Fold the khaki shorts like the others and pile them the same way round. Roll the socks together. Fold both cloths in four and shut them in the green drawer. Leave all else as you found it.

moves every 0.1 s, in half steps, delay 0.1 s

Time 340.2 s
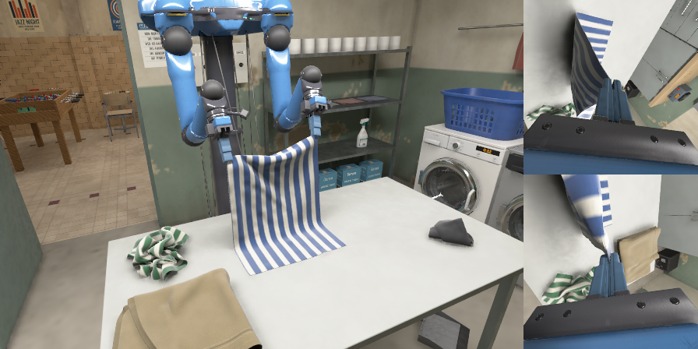C522 R469583477521586453538449423002e425581557 L543575512502582442547448429002e521581599

R477550547508500503500 L477550549508502503500
R477550549508500503500 L477550549508502503500
R479550549508500503500 L477552549508502503500
R479548547508500503500 L479550549506502503500
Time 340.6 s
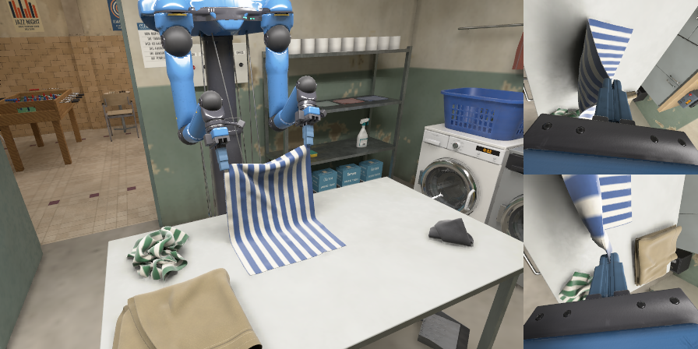C522 R464594488518589458539455420002e418583569 L538586523499585447547454425002e515583613

R480546543508500503500 L479548547506504503500
R482544542508500503500 L480546543508504503500
R483540538508500503500 L483542538508502503500
R484536532508500503500 L486536532508502503500
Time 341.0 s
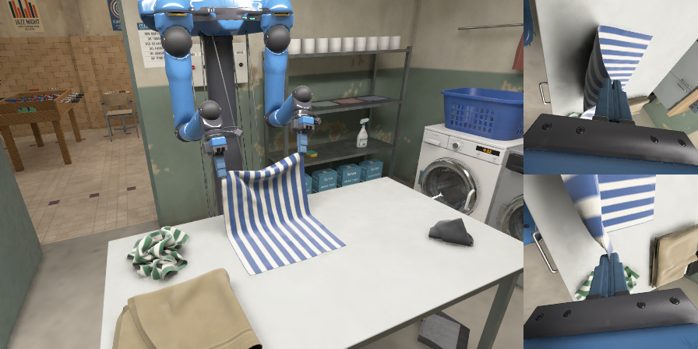C522 R460605497516592463540460418002e411583579 L534597533496587451547458422002e510582627

R487530526508500503500 L487528528508502503500
R492522521508500501500 L490522523508502501500
R496510511506500501500 L496512511
hold
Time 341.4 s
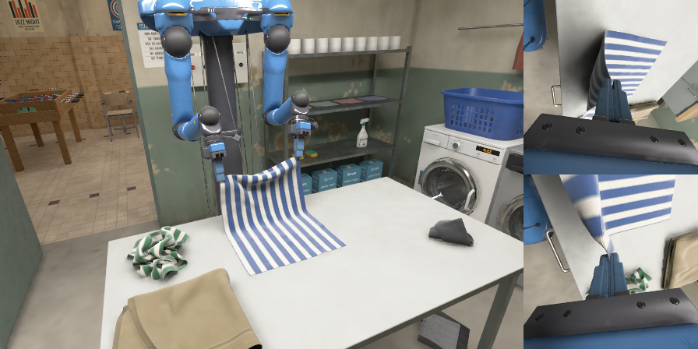C522 R458611503514594469541465416002e408582584 L531603539494589456546463419002e507581633

hold
hold
R500500500
hold
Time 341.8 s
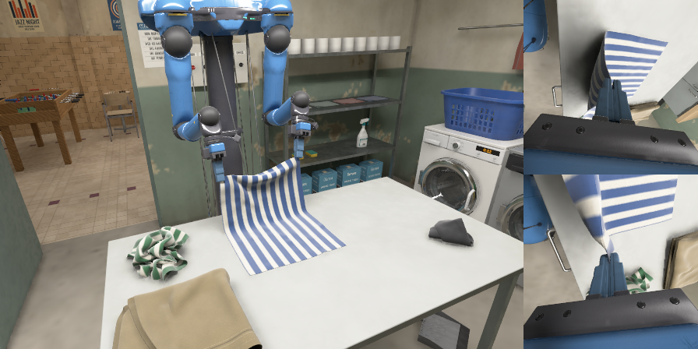C522 R458611503514594469541466415002e408582584 L531603539494589456546463419002e507581633

hold
L500500498
hold
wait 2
R500500498 L500500498
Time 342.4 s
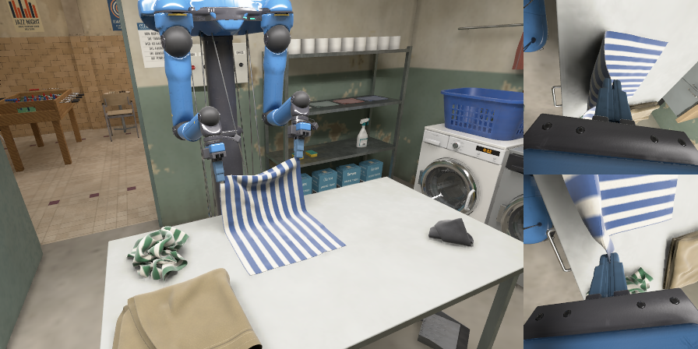C522 R458611503514594469541466415002e408582584 L531603539494589456546463419002e507581633

R506500487502500500500 L507500485504500501500
R513500474504500503500 L515502470506502501500
R519502461506502503500 L522504455506502501500
R525502454506502503500 L528504448508500499500
